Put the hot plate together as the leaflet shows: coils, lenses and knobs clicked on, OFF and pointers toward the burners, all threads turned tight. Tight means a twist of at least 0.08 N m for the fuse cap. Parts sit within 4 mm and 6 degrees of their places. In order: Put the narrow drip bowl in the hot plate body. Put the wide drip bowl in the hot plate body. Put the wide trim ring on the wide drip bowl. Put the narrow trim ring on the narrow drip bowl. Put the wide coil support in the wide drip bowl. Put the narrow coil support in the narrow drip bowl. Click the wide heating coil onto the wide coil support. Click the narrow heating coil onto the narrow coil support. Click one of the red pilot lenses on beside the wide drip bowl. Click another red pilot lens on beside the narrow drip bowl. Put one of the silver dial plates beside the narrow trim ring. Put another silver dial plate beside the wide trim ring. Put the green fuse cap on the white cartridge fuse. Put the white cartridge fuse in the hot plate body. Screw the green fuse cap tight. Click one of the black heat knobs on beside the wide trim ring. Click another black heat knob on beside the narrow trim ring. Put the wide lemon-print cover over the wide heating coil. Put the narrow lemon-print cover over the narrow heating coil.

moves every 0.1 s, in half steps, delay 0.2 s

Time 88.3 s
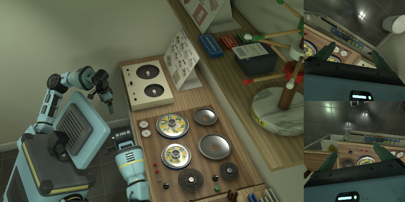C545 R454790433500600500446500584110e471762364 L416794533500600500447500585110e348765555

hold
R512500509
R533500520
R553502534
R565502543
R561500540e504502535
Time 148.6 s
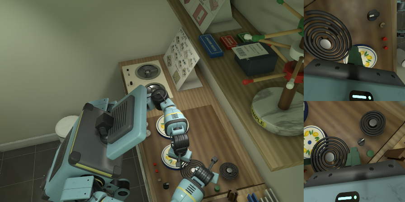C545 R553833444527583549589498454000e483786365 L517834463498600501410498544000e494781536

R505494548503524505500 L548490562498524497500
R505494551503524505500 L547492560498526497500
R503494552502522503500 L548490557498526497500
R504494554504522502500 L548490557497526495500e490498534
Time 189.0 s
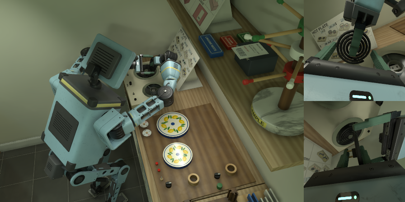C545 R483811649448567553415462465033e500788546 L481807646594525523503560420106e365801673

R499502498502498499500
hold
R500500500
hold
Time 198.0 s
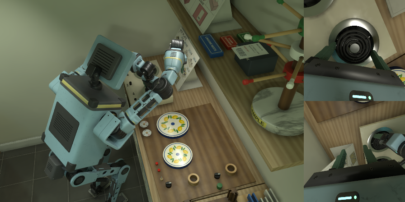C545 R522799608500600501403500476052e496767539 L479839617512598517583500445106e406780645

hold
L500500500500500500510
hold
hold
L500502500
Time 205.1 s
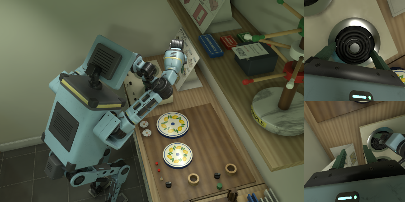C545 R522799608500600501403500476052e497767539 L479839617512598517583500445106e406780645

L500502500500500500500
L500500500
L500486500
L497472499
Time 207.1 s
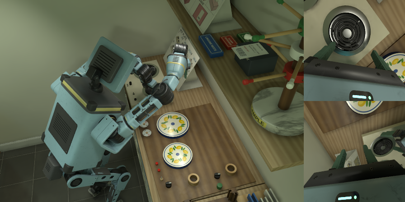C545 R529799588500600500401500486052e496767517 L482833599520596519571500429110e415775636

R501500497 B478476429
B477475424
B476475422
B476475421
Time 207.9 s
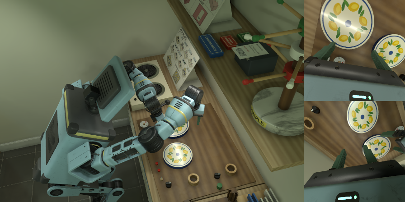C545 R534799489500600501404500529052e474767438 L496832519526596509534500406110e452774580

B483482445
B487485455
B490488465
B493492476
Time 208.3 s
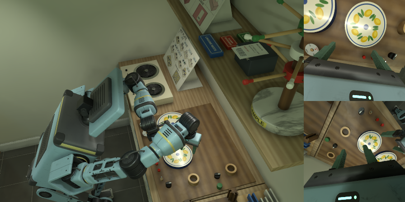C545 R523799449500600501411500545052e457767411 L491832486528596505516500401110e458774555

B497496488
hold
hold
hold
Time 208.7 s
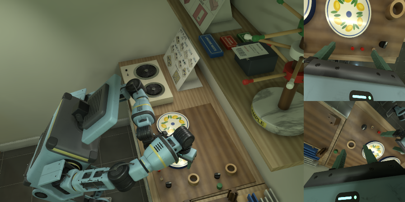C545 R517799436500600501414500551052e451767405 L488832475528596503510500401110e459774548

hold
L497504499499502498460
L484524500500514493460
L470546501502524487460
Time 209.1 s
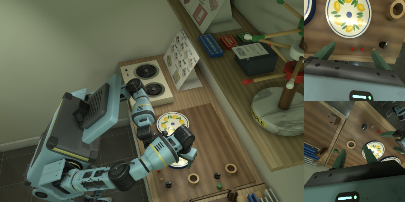C545 R518799437500600501414500551052e452767405 L488832475528596503510500401110e460775549

L472556500501518490460
L487552501500508496460
L496532500500502500466
L498512501
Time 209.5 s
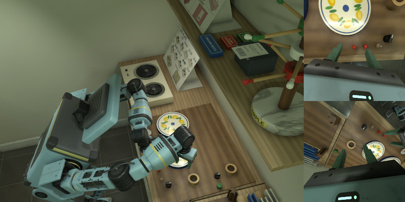C545 R518799437500600501414500551052e452767405 L483842475534594499498500400055e461778551

hold
hold
hold
hold
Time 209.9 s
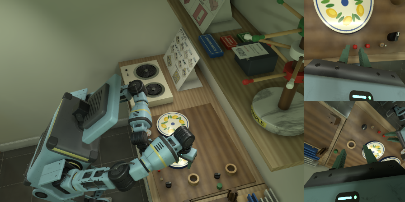C545 R518799437500600501414500551052e452767405 L483845476534594499498500400028e461779551

hold
L507512496
L512526493
L509530495
L502526496
L499516498
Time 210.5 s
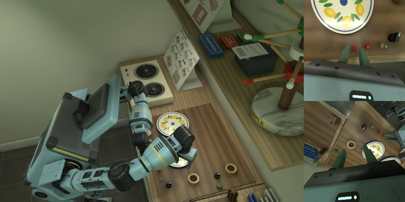C545 R518799437500600501414500551052e452767405 L485848475534594499498500400028e462782550

hold
hold
hold
R500500500500500500476 L500500500500498500471
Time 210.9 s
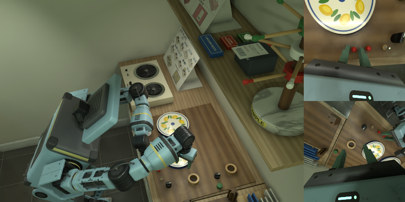C545 R518799437500600501414500551052e452767405 L485851474534594499498500400028e462783549

hold
hold
hold
hold
hold
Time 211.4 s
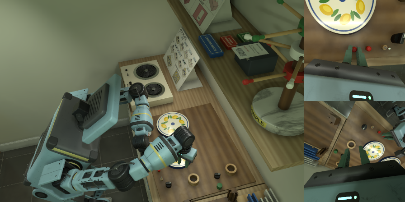C545 R518799437500600501414500551028e452767405 L485851474534594499499500400013e462783549

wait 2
R494508506497494499500 L500494500
R484520512495482499500 L500484500
R471534522490468499500 L499476503
R462546530487456498500 L499472503
R454556537485448498500 L495478512
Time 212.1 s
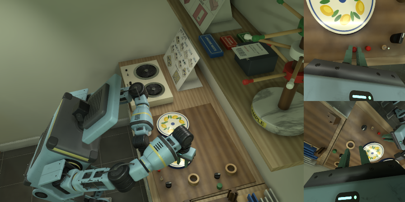C545 R516802438501600498410502543028e451767402 L485849474534594499499500400013e462782550

R453560538485444498500 L492488530e495486526
R452560540483444499500 L487498545e493486539
R452558540483444499500 L485502553
R452560540483444499500 L484506559
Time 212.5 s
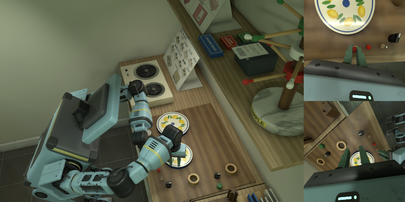C545 R506814446506599487400506505028e451769398 L484845479534594499499500400013e460778555

R454560539486444499500 L484508559
R455560541486444499500 L484508556
R455558541483444499500 L485508553
R457556537485450498500 L486506548
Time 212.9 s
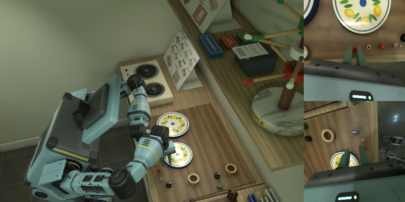C545 R496827455514597479407505463028e453772399 L480846491534594499499499400013e458779568

R468546528487458498500 L490506541
R479542519493472500500e506508515 L492504530
R487546510498488501500 L494504522
R494538506500496500500 L497502514
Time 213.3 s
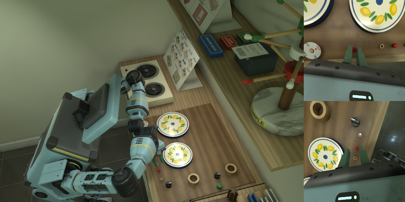C545 R488838462523594475426501433028e455775404 L477847501534594499499499400013e456780576

R498518501500500500500 L499500505502500499500
hold
hold
R500500500
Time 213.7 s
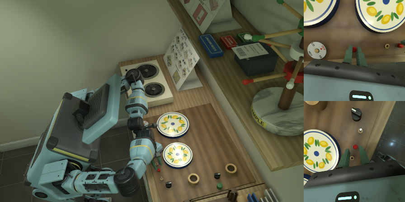C545 R487844463524594475428500431028e455777404 L476848503534594500499500400013e456780578

hold
hold
R503514493
R506526487
R505530488
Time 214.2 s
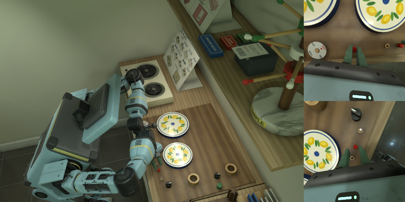C545 R487845462524594476428500431028e456777404 L476848503535594500499500400013e456780578

R502526496
R500516500
hold
hold
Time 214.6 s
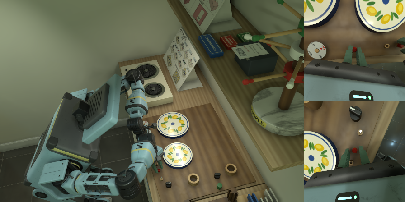C545 R488851461524594475428500431028e456780403 L476848503534594500499500400013e456780578

R500500500500500500472
hold
hold
hold
hold
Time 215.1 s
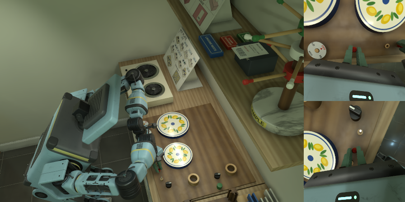C545 R488851461524594475428500431014e456780403 L476848503534594500498500400013e456780578

hold
R500496500 L502498503
R498478501 L506482518500496500500e490488515
R499458505500496500500 L511466538500490500500e479476531
R497458518500482500500 L520466569498478501500
R495468531498464501500 L530474594498470501500
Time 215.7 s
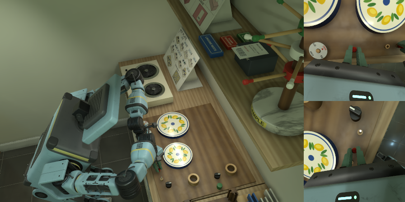C545 R487848461524594476428500430014e456778403 L477845505535594500500500400013e453777581

R493474544498450501500 L536478607500466500500
R490476550500442500500 L535478610502466499500e453500570
R488476554502440499500 L534476608500466500500e452500561
R488474554502440499500 L534476608501466502500e456504554
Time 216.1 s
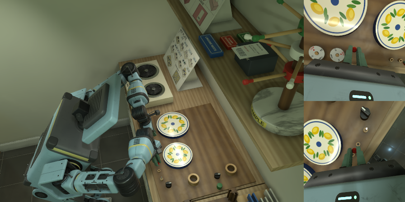C545 R486841469529594483451499413014e455775405 L484840525533594507522499403013e444778596

R488474554500440500500 L534478608501466502500e457504549
R488476554500440500500 L534478608500466500500
R488478554500440500500 L533478606502468499500
R486478555500440500500e502498511 L532478604502468499500
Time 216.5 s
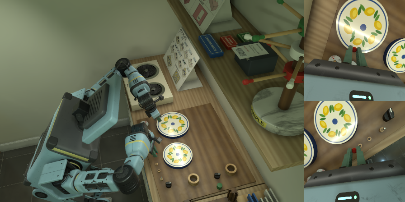C545 R484835480534594498494500400014e455774407 L491835549530594515546500411013e435779607

R486478550500442500500e500494512 L531480598500470500500
R487478545502448499500e502500511 L525482585500474500500
R492484533502462499500 L518486561502480499500
R495492519500476500500 L513490537502488499500
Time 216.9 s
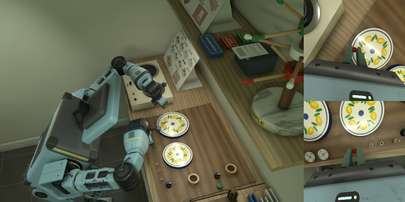C545 R481830491532594512537500407014e456774409 L497830570525594521565500424013e429780613

R498496508 L506496518500494500500
hold
R498500501500500500500 L500500500
hold
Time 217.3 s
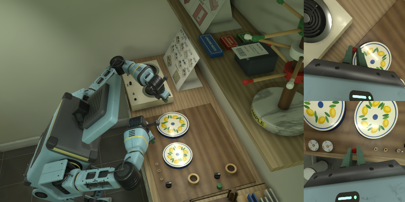C545 R480829495529594517551500414014e456774410 L500829578524594524571500430013e428781613

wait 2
B500502503
B500506510
R501500502 B500512520
B500518530
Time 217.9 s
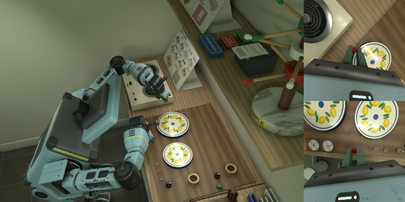C545 R480829496529594517551500414014e457774412 L499829579524594524571500430013e427781615

B500523539
B500527547
B499531554
B499534558
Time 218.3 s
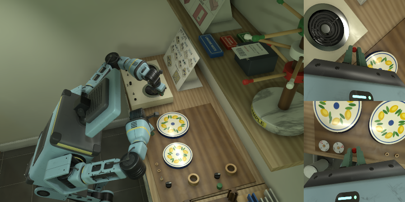C545 R478829516527594520559500419014e464774433 L489829600521594526578500437013e412781631

B499535560
B499535561
B499535560
B499533556
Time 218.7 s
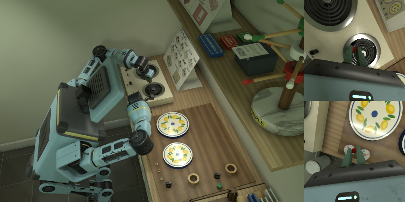C545 R470829552523594524572500431014e471774468 L467829636516594529588500452013e384781654

B499529550
B499525543
B499520535
B500515526
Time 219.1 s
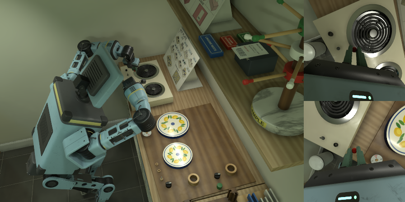C545 R458829583519594528583500444014e472774498 L440829666512594531594499467013e358781668

B500509516
hold
hold
hold
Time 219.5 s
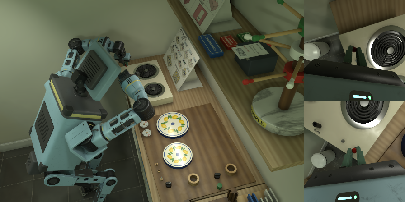C545 R451829595517594529586500449014e471774509 L428829676509594532596499473013e348781673

hold
hold
hold
hold
